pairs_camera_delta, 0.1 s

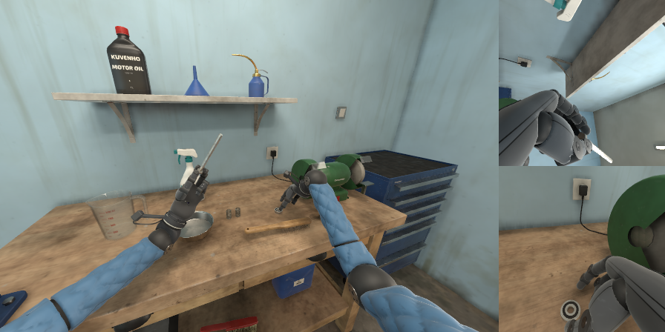R 149 165 731, -49 78 38, 33 -24 91, 32, tips 17 13 123, 27 80 125, 6 44 75, -13 40 67. L -148 19 474, 48 -75 -45, -22 39 -89, 7, tips 17 -35 123, 24 -57 125, 6 -61 124, -14 -43 57. Head -20 19. Camera 1324, 0 -94 -33

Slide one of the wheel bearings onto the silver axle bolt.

R: position x=+0 y=+3 z=+1 rotation rx=+0.3 ry=+0.1 rz=-0.1 grip=+1 thumb thumb_x=+0 thumb_y=-1 thumb_z=+0 index index_x=+0 index_y=+0 index_z=+0 middle middle_x=+0 middle_y=+0 middle_z=+0 ring ring_x=+0 ring_y=+0 ring_z=+0 | L: position x=+0 y=+0 z=+0 grip=-7 thumb thumb_x=+2 thumb_y=-20 thumb_z=-8 index index_x=-1 index_y=+9 index_z=-3 middle middle_x=+0 middle_y=+12 middle_z=-5 ring ring_x=+0 ring_y=+1 ring_z=+0
